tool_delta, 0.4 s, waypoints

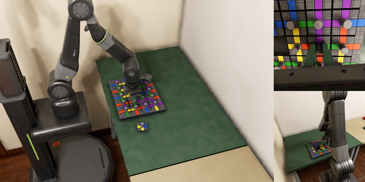R -17 1040 1035, 5 100 9, 33 7 -94, 14. Base. Camera 1079, 0 69 73, 100 0 0

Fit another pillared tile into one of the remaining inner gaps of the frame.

R498501505492493500495 B500500500
